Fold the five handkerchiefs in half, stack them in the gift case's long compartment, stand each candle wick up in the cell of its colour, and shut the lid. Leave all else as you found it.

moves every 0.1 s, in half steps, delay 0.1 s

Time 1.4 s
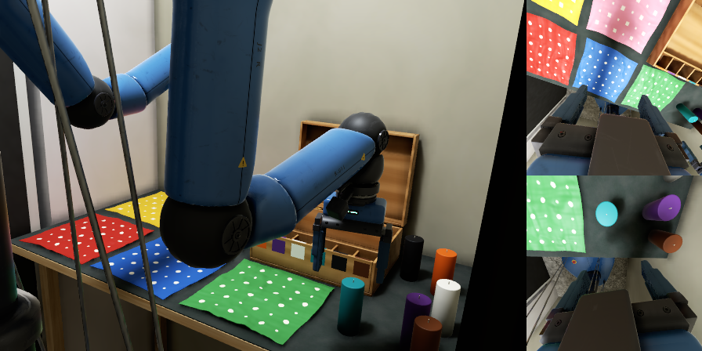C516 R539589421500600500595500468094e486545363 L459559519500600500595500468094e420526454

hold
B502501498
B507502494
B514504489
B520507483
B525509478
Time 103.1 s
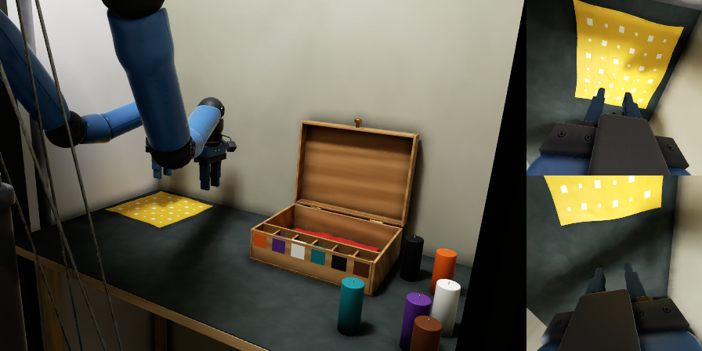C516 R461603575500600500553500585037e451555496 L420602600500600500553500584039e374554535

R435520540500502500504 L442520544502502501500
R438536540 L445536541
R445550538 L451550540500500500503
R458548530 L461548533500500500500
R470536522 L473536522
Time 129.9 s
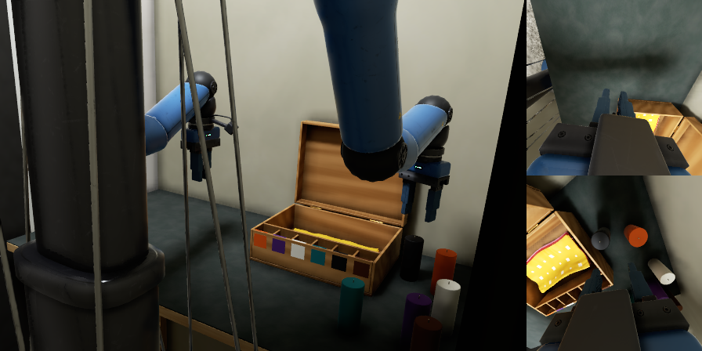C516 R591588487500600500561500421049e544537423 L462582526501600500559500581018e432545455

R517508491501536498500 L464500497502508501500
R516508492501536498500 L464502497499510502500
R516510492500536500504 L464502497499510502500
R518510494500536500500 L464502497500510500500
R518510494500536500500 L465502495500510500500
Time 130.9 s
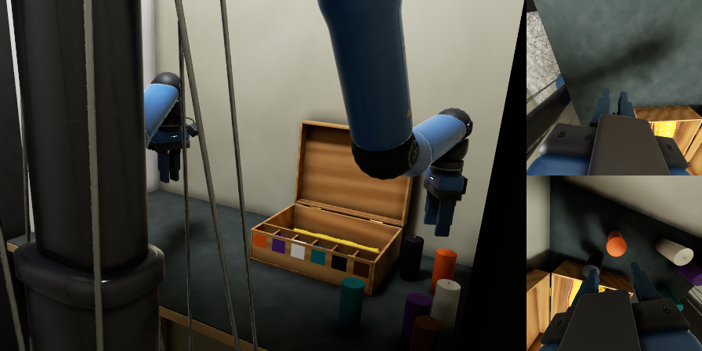C516 R601593483500600500495500400059e549535423 L442583524501600500572500569018e428546448

R517510495500536500504 L465502495500508500500
R515512494501536498500 L467502497500508500500
R515512494501534498500 L467502497499510502500
R513510493500528500500 L472502496499508502500
R511506496500522500500 L480502497500506500500
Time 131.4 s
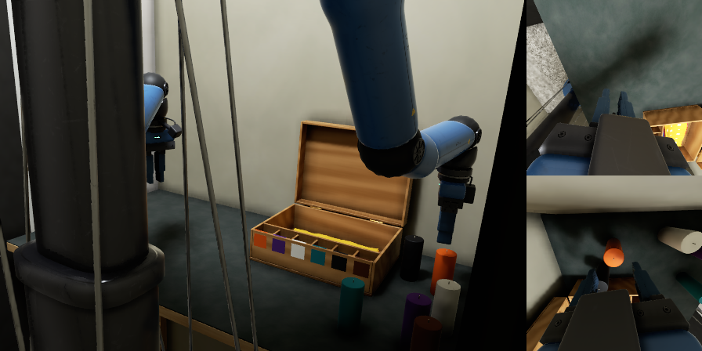C516 R605597482500600500461500408063e551534423 L433584523500600500578500562018e428546446

R506504499500512500500
hold
L500498500
hold
hold
hold
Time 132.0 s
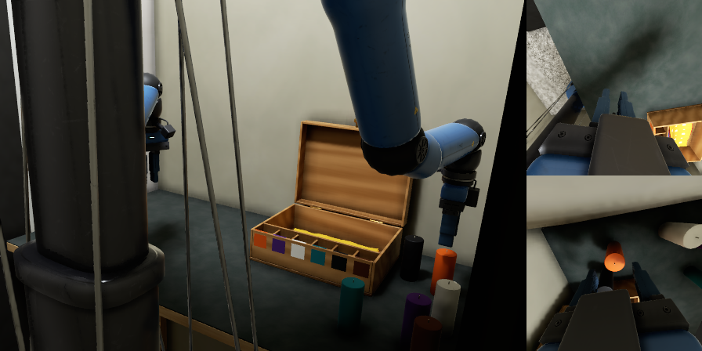C516 R607598482500600500451500413063e552534423 L430584523500600500580500560018e428546446

hold
hold
R497500500
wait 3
R502508497
R505516497500500500497
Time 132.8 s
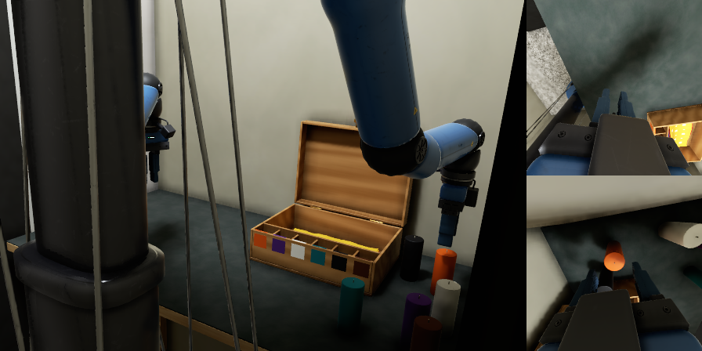C516 R606598482500600500451500413063e552534423 L430584523500600500580500560018e428546446

R505526497
R504534498
R504538498
R501538498
R498530499
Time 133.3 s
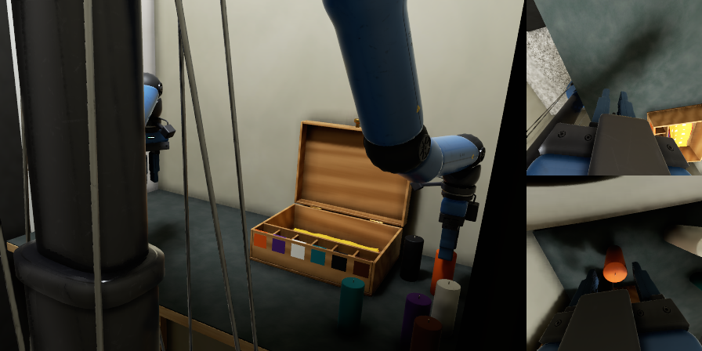C516 R608607481500600500451500413063e553533424 L430584523500600500580500560018e428546446

R500520500
R500510500
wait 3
R500500500500500500497
hold
hold
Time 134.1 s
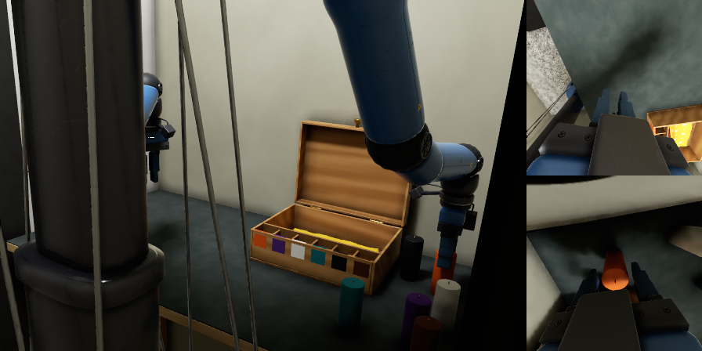C516 R607611481500600500451500413060e554532425 L430584523500600500580500560018e428546446

R500498500500500500477
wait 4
R500500500500500500492
hold
hold
R500480500
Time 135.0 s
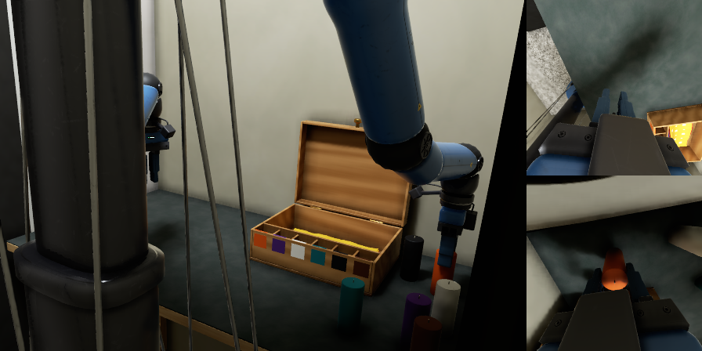C516 R607611481500600500451500413043e554532425 L430584523500600500580500560018e428546446

R500456500
R497432500
R493416499
R483410505 L498500499
R470418512
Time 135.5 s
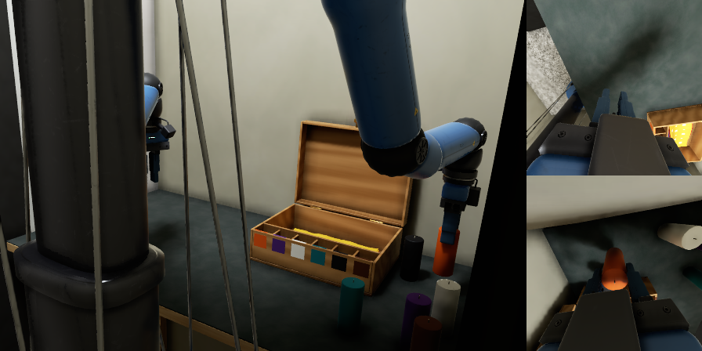C516 R607595481500600500451500413043e552534423 L430584523500600500580500560018e428546446

R455446515
R444472519499502502500
R428484527
R417486531
R407490534500502500500
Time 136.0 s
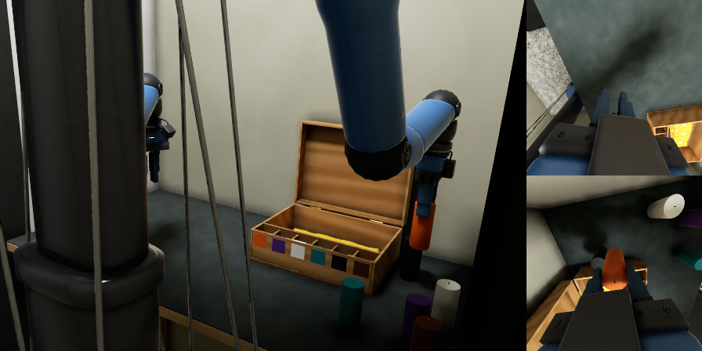C516 R591584487500600499451499413043e546536423 L430584523500600500580500560018e428546445

R403492535
R404494534
R407496534502500501500
R411498532
R414500531
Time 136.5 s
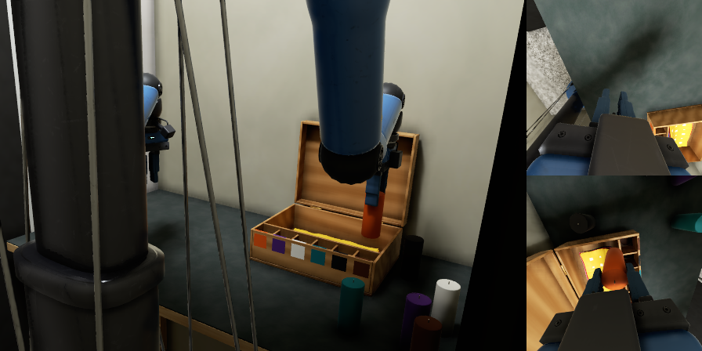C516 R565582496500600500450500413043e536538424 L430584523500600500580500560018e428546445

R414500531
R413498533
R411498532
R412500530
R414500531
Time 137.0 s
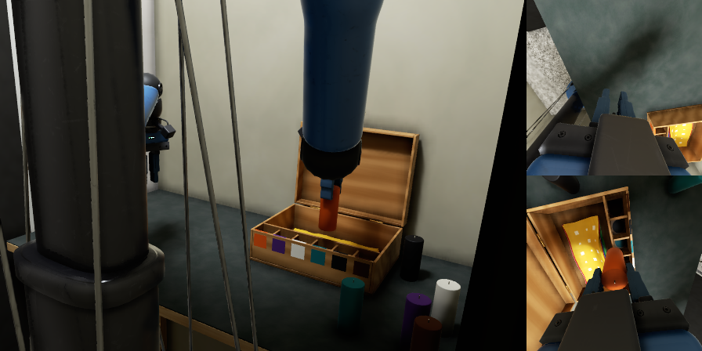C516 R541583505500600500450500414043e528538427 L430584523500600500580500560018e428546446

R416500533
R417500531
R418500529
R419504528
R425508527
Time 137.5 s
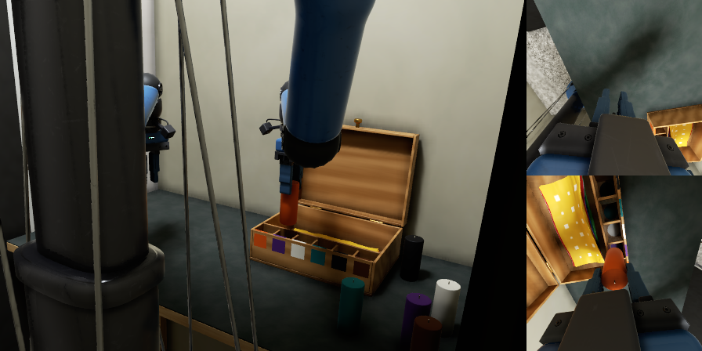C516 R517583514500600500450500413043e520535434 L430584523500600500580500560018e428546445

R441516520
R460520515
R481514505
hold
R501500498
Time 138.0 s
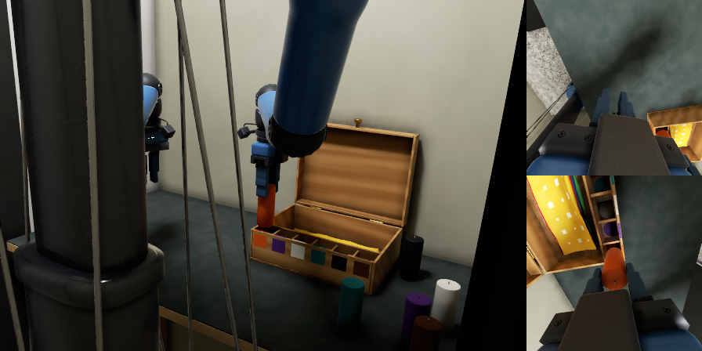C516 R505587518500600500450500413043e515532439 L430584523500600500580500560018e428546445

hold
hold
R503502502
R506504505501502498500
R505506504
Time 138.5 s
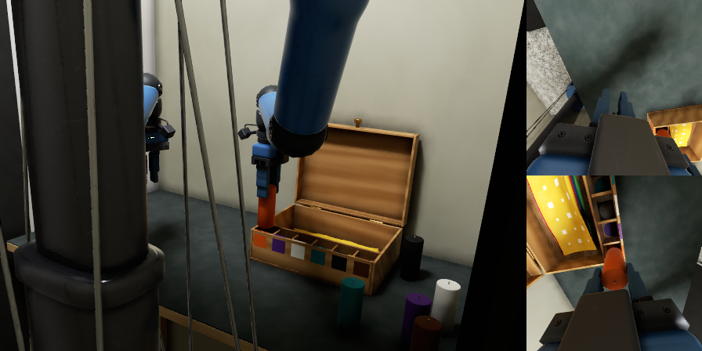C516 R506588518500600500450500414043e515532439 L430584523500600500580500560018e428546445

R503506500
R501508498
R500510500
R500510500
R500508500
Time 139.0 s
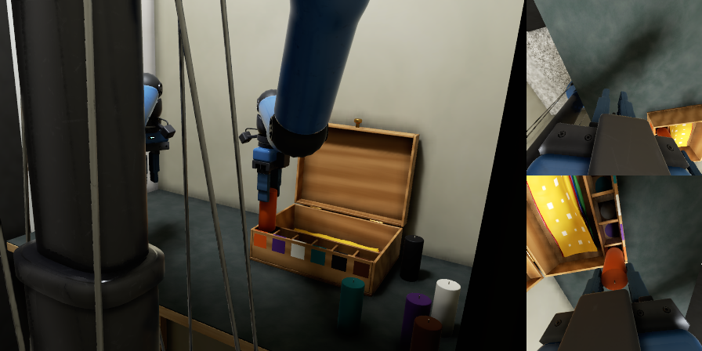C516 R507591519500600501449501414043e515532439 L430584523500600500580500560018e428546446

R500510497
R498510499
R500510500
R500508500
R500508500
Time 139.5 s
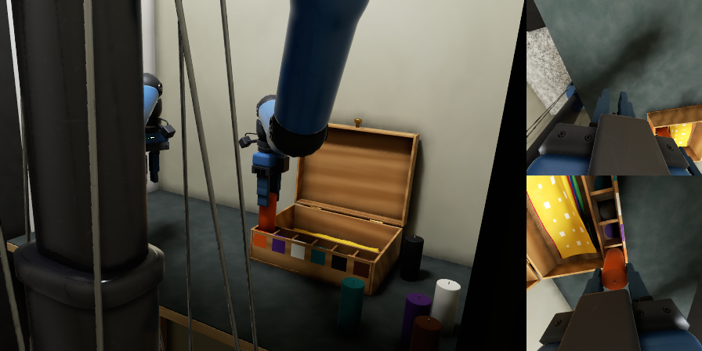C516 R507594519500600500449501414043e515532439 L430584523500600500580500560018e428546445

R500510500
R500510500
R501510498
R501510498
R500510500
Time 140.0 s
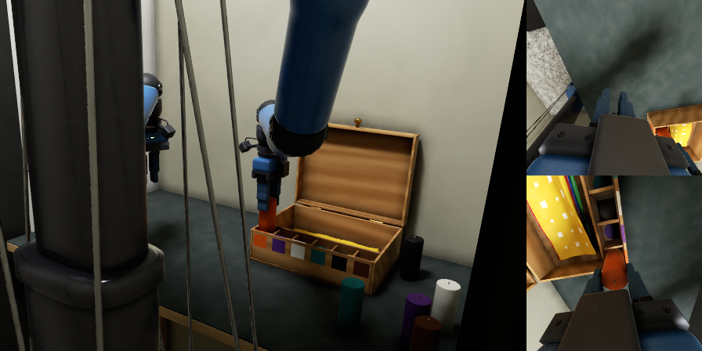C516 R507597518500600500449501414043e515532439 L430584523500600500580500560018e428546445

R500508500
R498508499
R498510499
R500510500
R500508500
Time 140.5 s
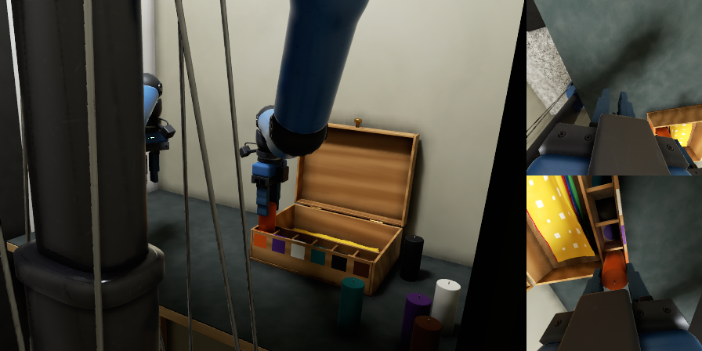C516 R506600519500600500449501414043e515531439 L430584523500600500580500560018e428546445

R501510498
R500510500
R500508500
R498508499
R498510499
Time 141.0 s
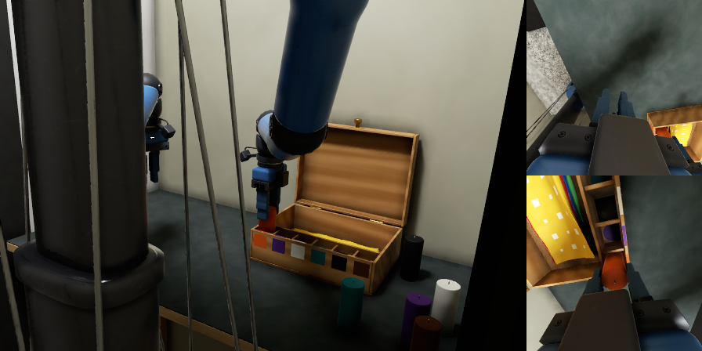C516 R507603519500600501449501414043e515531440 L430584523500600500580500560018e428546445

R500510500
R500510500
R500510500
R500508500
R500508500
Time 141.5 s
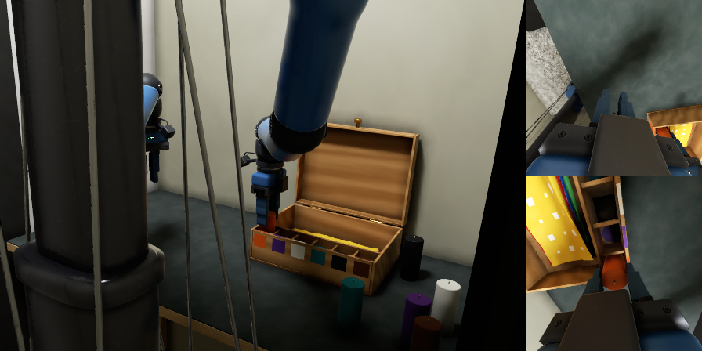C516 R506606518500600500449501414043e515531440 L430584523500600500580500560018e428546445

R500510500
R500510500
R500508500
R501508498
R501506498
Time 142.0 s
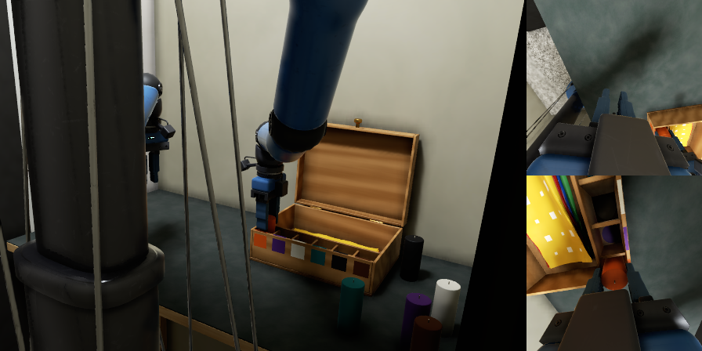C516 R507609519500600501449501414043e515530441 L430584523500600500580500560018e428546445

hold
hold
hold
R500500500
hold
hold
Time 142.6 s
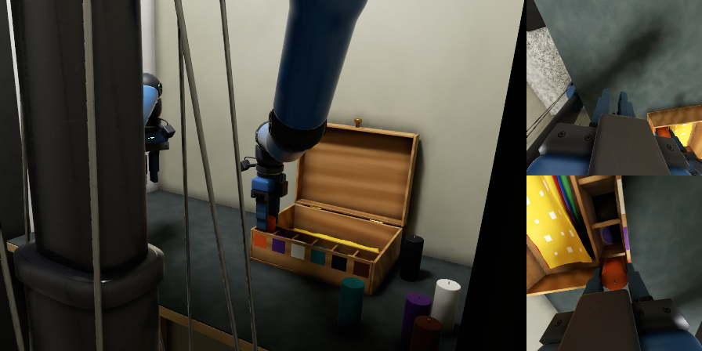C516 R507609519500600501449501414043e515530442 L430584523500600500580500560018e428546445

hold
R500498500
hold
hold
hold
R500500500500500500517
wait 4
